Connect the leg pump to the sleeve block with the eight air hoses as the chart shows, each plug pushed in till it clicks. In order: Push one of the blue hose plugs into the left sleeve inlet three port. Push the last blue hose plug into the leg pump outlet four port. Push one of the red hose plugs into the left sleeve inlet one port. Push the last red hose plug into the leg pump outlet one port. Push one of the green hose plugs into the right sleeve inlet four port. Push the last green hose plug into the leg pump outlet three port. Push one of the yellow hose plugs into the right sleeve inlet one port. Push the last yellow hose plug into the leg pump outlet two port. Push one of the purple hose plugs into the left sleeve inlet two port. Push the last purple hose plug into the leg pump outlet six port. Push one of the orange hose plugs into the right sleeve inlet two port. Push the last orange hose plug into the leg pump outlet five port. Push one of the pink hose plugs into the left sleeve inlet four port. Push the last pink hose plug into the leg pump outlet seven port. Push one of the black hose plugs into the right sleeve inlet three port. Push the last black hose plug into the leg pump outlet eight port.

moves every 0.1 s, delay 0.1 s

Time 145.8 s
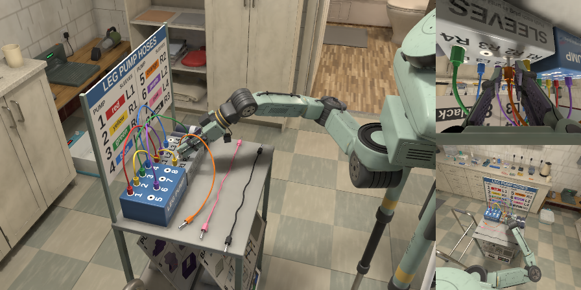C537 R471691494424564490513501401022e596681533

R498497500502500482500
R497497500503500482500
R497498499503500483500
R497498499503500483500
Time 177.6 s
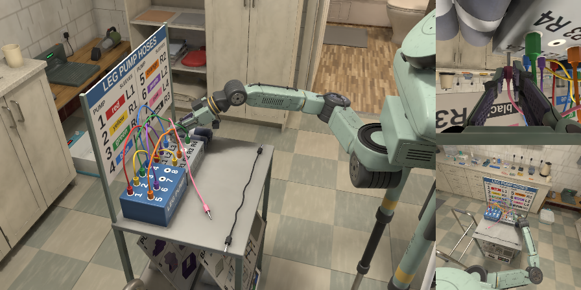C537 R461690519415552489513501401015e601680534

R500501500502500484500
R499500499502500482500e477466497
R500500499503501481500
R500500500503501481500
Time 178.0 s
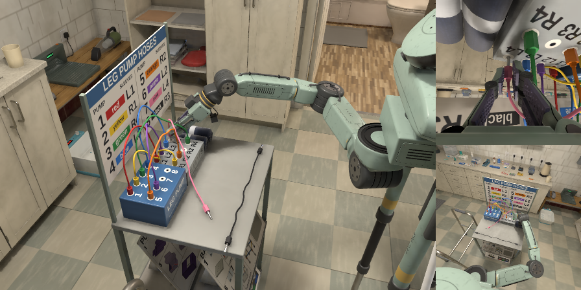C537 R460690519429570491514500401014e593669533

R500501500503500480500
R499501500503500480500
R499501500503500481500
R499502500503500481500e465477482
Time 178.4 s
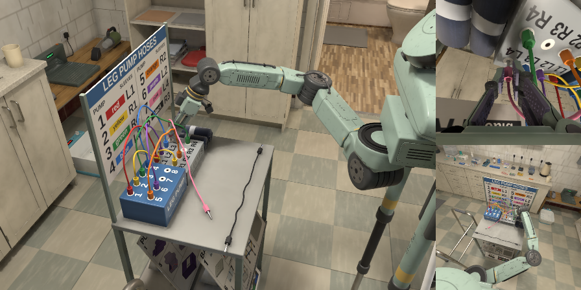C537 R460690519452588494514500401014e579657529

R499502500503501481500
R499503500503501482500
R499505500503500485500
R500507500502500489500
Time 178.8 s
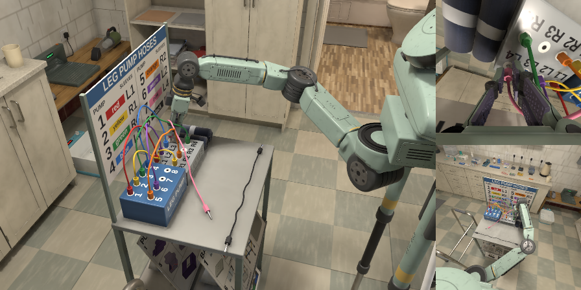C537 R460690519476597497513500401014e564649521

R500512500501500494500
R500518500
R500520501
R500520501
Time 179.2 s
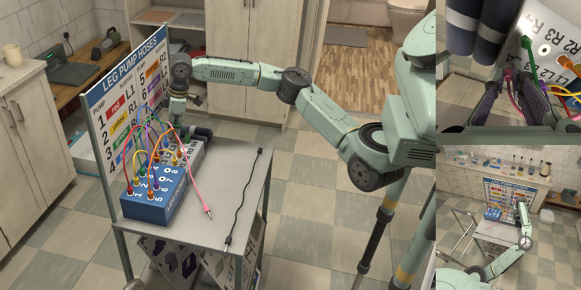C537 R460692519482598498513501401014e559649518

R500514500
hold
hold
R500507500
R500503500500500498510
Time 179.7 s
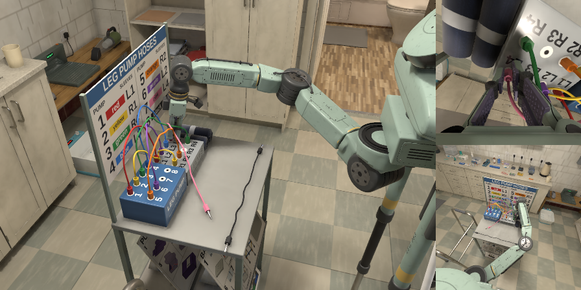C537 R460693519482598499513501401014e559650518

R500502500500500498508
hold
R499500500
R500499500500500501500e501495500
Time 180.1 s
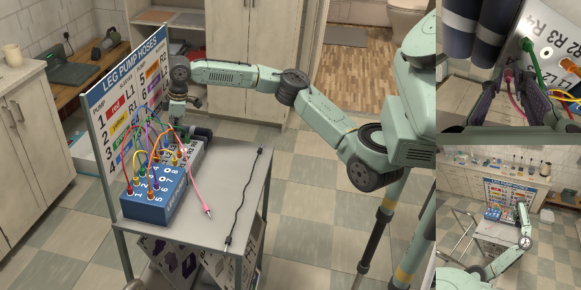C537 R460694519484599498513501401022e558650518

R501498500500500503500
R502497501499500505500
R504495501498500508500
R506493501498500512500
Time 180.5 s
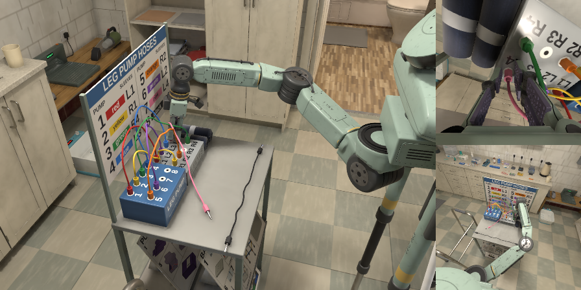C537 R460693519480598498513501401022e561649519

R508491502498500515500
R509490502497500517500
R510490501497500518500
R510490501497500519500e544516516
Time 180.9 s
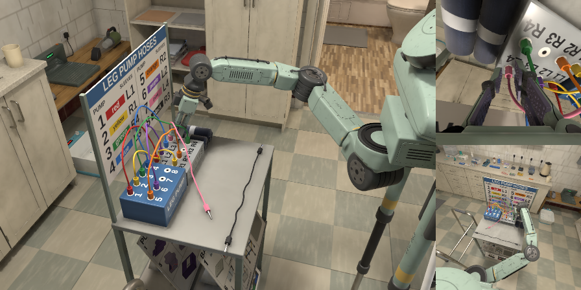C537 R463690519463593496513501401022e576652527

R510490501497499518500e542518513
R511490502497499518500e538520510
R514491503497499516500
R519493503497500513500
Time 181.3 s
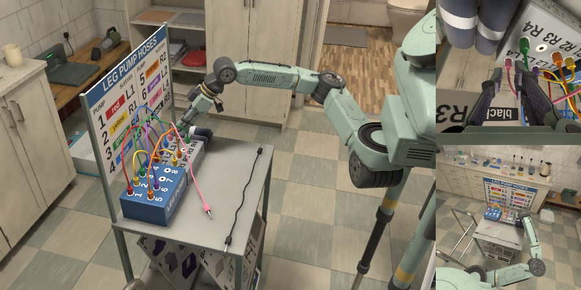C537 R468685520436577492513501401022e594660533

R525493503498500510500
R531495504499500506500
R534496502498501501500e533503498
R534497497496502496500e529494497
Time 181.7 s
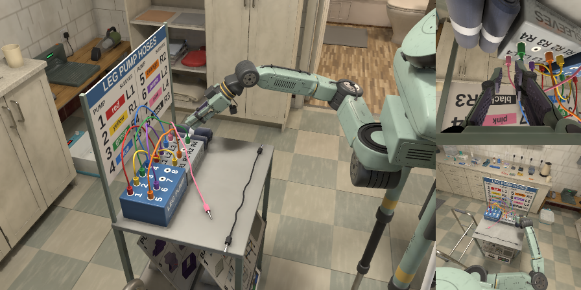C537 R479682521425566491513501401022e611668534

R533497491494504493500
R528497486493506490500
R522499480491507487500
R516500476490508486500
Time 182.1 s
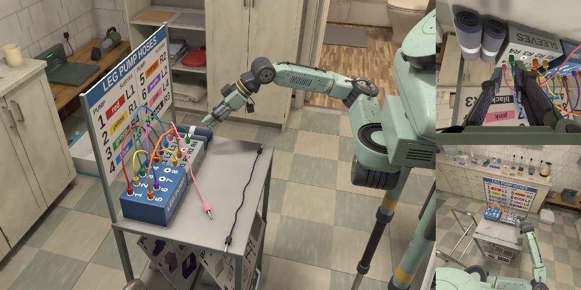C537 R493680517430571490506492400022e621665532

R509502472490509486500e489473498
R503503471491509486500e483472498
R500503469490508486500e478476498
R499504468490508487500
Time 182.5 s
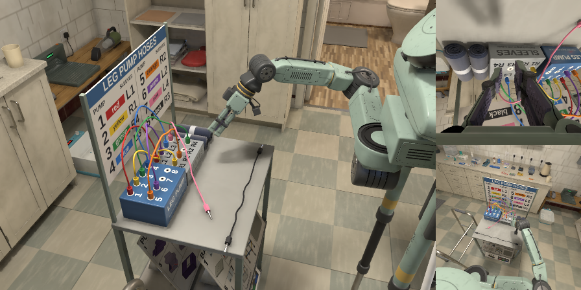C537 R497681506444582487490478403022e617654531

R499505468490509487500
R499505468490509486500
R498505469490508486500e474485496
R498505469490508487500e475486495
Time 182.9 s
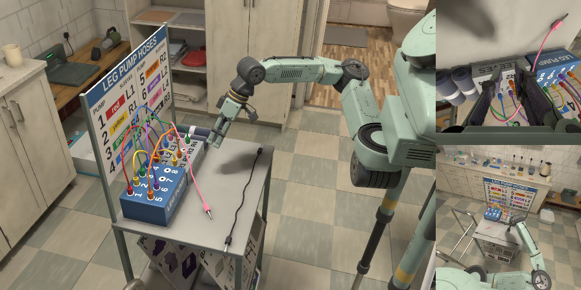C537 R497683492459589481472467410022e606647530

R499505470491509488500
R499506468490509487500
R499506469490508487500
R499506470490508488500e477497495
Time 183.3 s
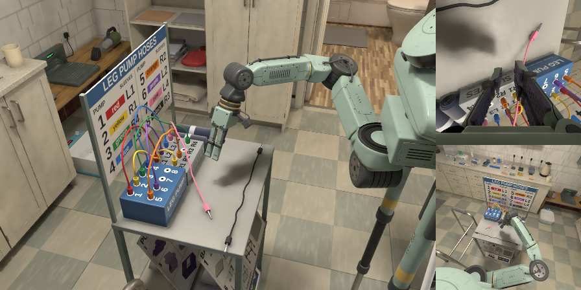C537 R496685478474592471454462420022e595642528

R499506469490508487500e478497495
R499506469490509487500e477500495
R499506469490509487500e478502495
R499507470490508488500e478512498
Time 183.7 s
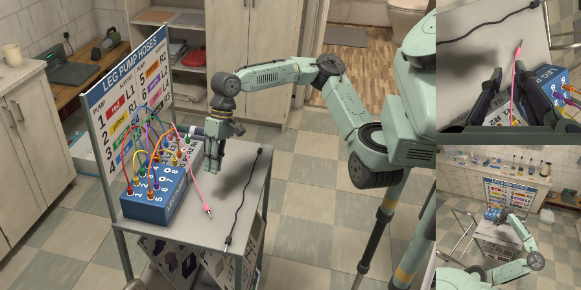C537 R495688465487591460436462433022e585641526

R499508472491508488500e477522500
R498511475491508488500
R497515482492507489500
R495519488493507491500
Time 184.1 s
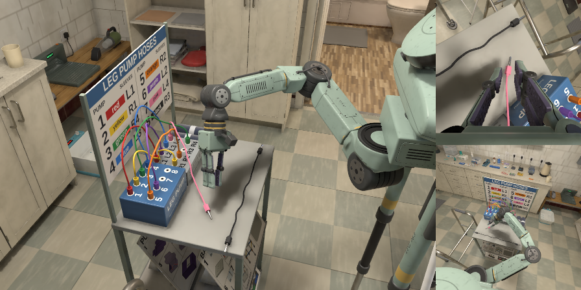C537 R495691453498586449422466447022e576648526

R494522495494506493500
R494521500495504494500
R495515502497502496500
R497510501498501498500
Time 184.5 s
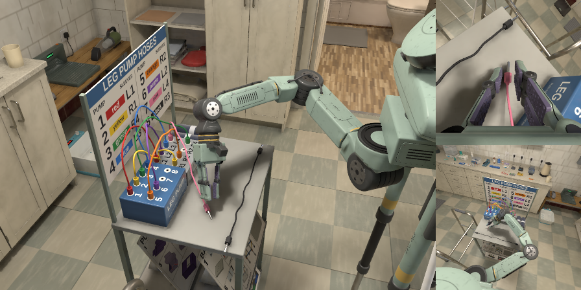C537 R492700450503580441414472457022e571655526

R498505501
R499502501500501500500
hold
hold
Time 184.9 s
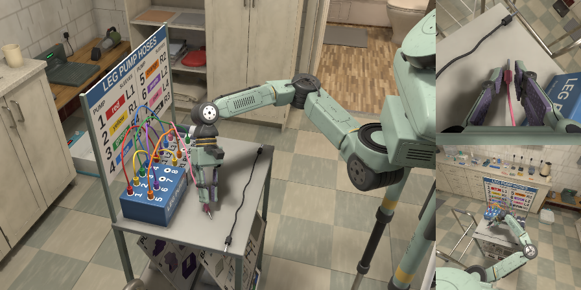C537 R491703450504579439413473459022e570658526

R500503500500501500500
R499506500
R498509500501501500500e500499500
R497510500e500499500
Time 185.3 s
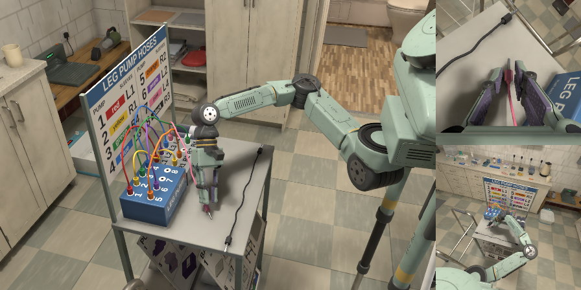C537 R491704450504579439413473459022e570658526

R497509500
R497508500500501500500
R497505500
R499503500
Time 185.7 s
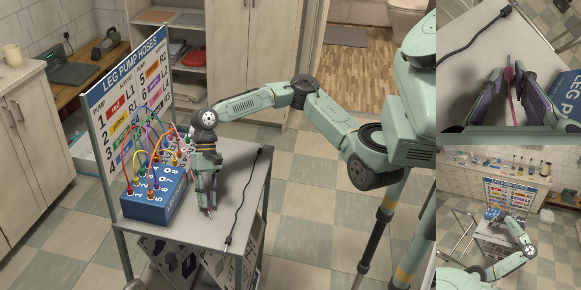C537 R490708450503580440412473460022e570659526

hold
hold
R500500500500500500490
hold
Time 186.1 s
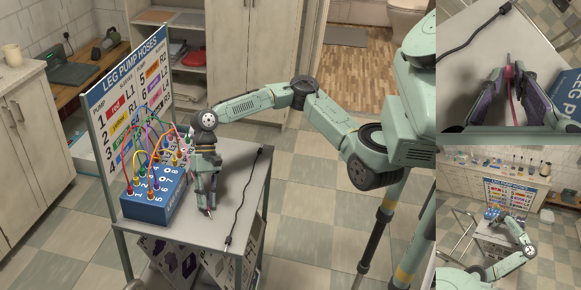C537 R489709450503580440412473460022e569659526

hold
hold
hold
R500500500500500500494
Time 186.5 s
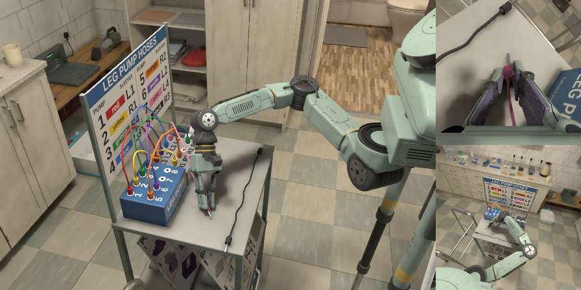C537 R489709450503580440412473460016e569659526

hold
hold
R500496500501499501490
R500491500502499502500
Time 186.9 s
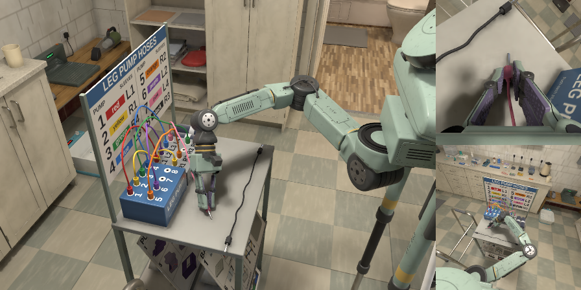C537 R489709450503580440412473461016e569659526

R502484499504499503500
R502478498506498504500
R501472498508497505500e502471494
R500469499510496507500e501466491
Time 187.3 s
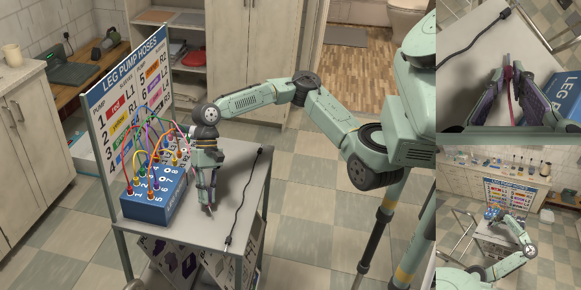C537 R490703450500583445414472457016e570654525

R497467499512496508500e500471491
R495467500513496509500e495481491
R493468500514495509500e493485491
R492470500514495510500e491489491
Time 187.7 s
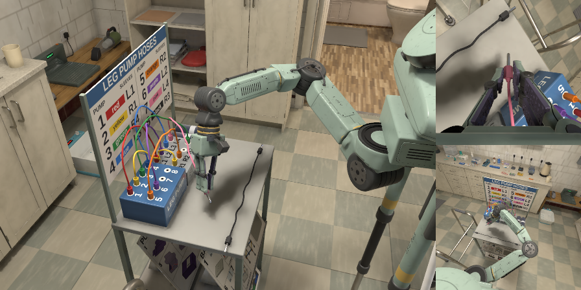C537 R489688449493591460421470447016e570642521

R491472500514495510500e489492491
R491475501515495510500e488494491
R490482502515495510500e489495492
R489487502515495510500e489497492
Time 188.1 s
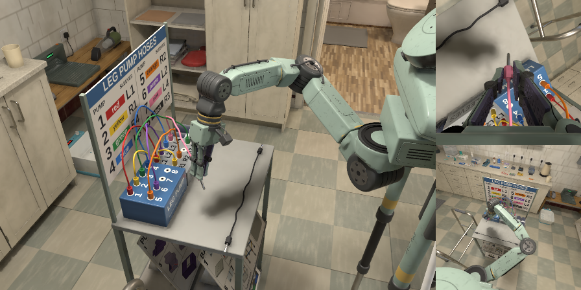C537 R485676450481596479429472435016e565638518

R487491502515495510500e488500493
R486494503515495510500e489502494
R487496503514495510500e492498494
R487497504514495510500e493499495
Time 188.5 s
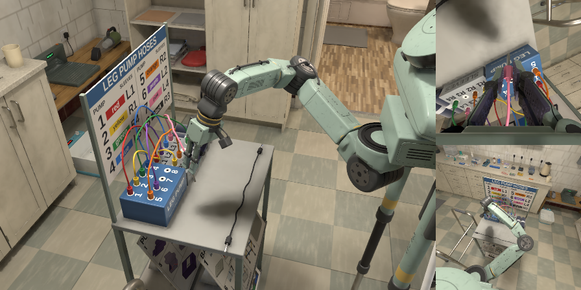C537 R480672451468595499439478424016e560638514

R487497504515495510500e491502495
R486498504515495511500e493501495
R485501504514495510500e493504497
R484505506513495509500e492508498
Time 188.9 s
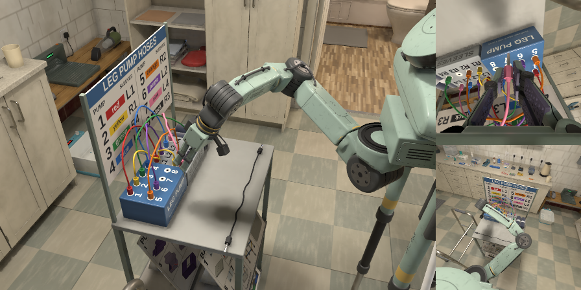C537 R474671453453587516447488416016e557638512

R481511507512496509500e493509499
R479515508511496508500
R479515509508497506500
R481513509505498504500
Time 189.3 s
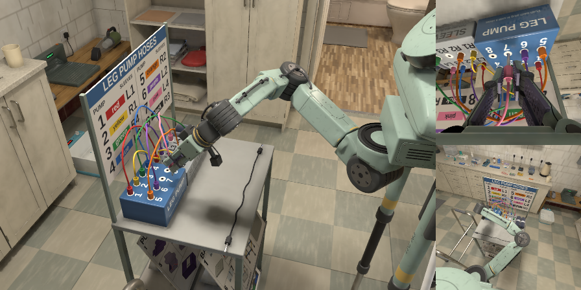C537 R466675456442576528454498411016e553641511

R486509507
R491505504501499501500
R496501502
R499500501
